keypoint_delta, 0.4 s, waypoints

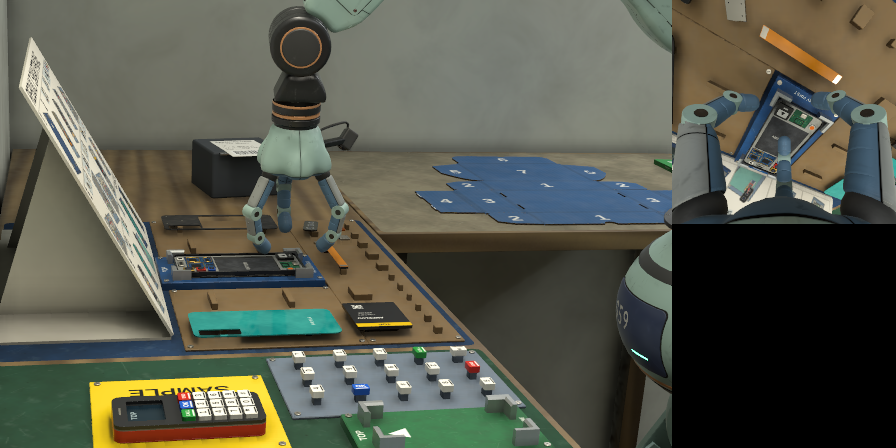R -36 393 1372, 0 99 10, 21 10 -97, 67, tips 0 -39 142, 37 21 145, -37 21 145. Base. Camera 435, 1 26 96, 100 -6 0

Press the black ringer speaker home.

R510494524525499511532498496t500494504i502502502m498502502 B500500500
